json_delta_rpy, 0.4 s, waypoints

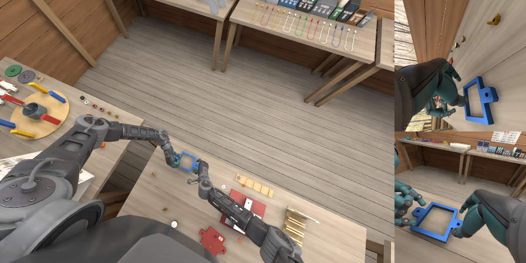R 291 74 57, -3 44 -90, 100 5 -1, 30, tips 15 16 124, 15 77 126, 6 43 74, -10 40 66. L 266 185 66, 15 -59 -79, 92 37 -10, 29, tips 15 -16 124, 15 -77 125, 6 -44 74, -10 -41 66. Base. Camera 208 24 995, 30 15 -94, 44 -90 0

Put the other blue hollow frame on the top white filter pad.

{"right": {"position": {"x": 0.5, "y": -0.6, "z": -0.1}, "rotation": {"roll": -0.1, "pitch": 0.0, "yaw": -0.1}, "thumb": {"thumb_x": 0.1, "thumb_y": -0.1, "thumb_z": 0.0}, "middle": {"middle_x": 0.3, "middle_y": -0.2, "middle_z": 0.8}, "ring": {"ring_x": 0.0, "ring_y": 0.0, "ring_z": -0.1}}, "left": {"position": {"x": 21.4, "y": 44.2, "z": -11.9}, "rotation": {"roll": -0.3, "pitch": -6.7, "yaw": -18.8}, "thumb": {"thumb_x": -0.3, "thumb_y": 0.5, "thumb_z": 0.0}, "index": {"index_x": 0.0, "index_y": 0.2, "index_z": 0.0}, "middle": {"middle_x": 0.0, "middle_y": 0.5, "middle_z": -0.2}, "ring": {"ring_x": 0.0, "ring_y": 0.0, "ring_z": 0.1}}}
